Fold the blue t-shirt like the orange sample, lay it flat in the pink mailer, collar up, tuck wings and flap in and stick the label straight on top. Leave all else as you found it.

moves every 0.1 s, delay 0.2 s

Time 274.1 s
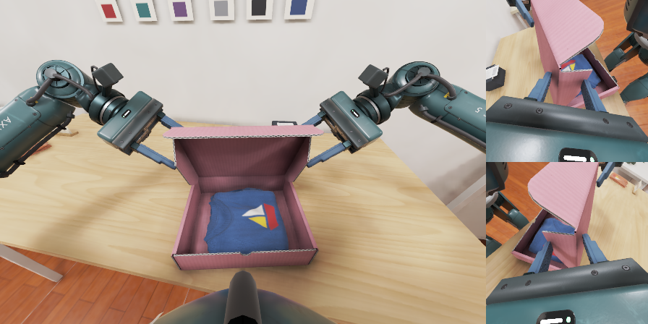C538 R529550323418555486457458580058e622544278 L472548319582555486458542420058e381553280 E500538

R499510488511500500500 L500509488511500500500
R499512487513500500500 L500512487513500500500e487498479
R500514486513500500500e511498479 L500513487513500500500
R500515487513500500500 L500513487513499500500
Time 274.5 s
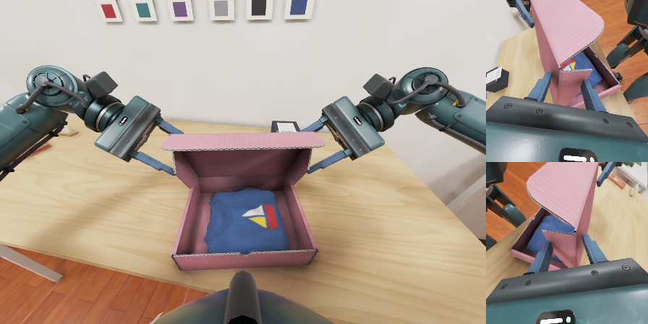C538 R529553320418556491458450575058e625544274 L472550316582557491457550425058e378554275 E500538

R500515488513500499497 L500514488513500500500
R500516489512500499496 L500514489513500500500
R500515491511500500500 L500513491511500500500
R499512493509500500500 L501511493509500500500
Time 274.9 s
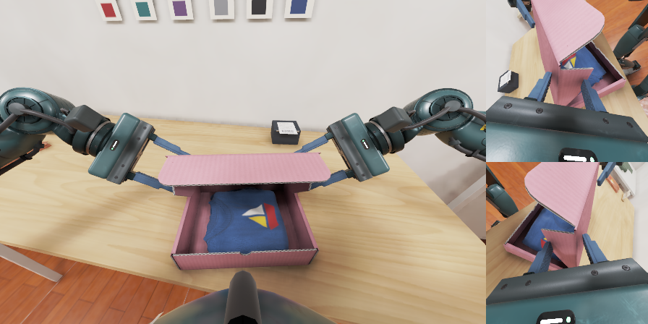C538 R529558314418557503457435563057e630544265 L472555310582557503458564436058e372552265 E500538

R499507497 L501506497
L500502499501500500500
hold
R500501500500500500503
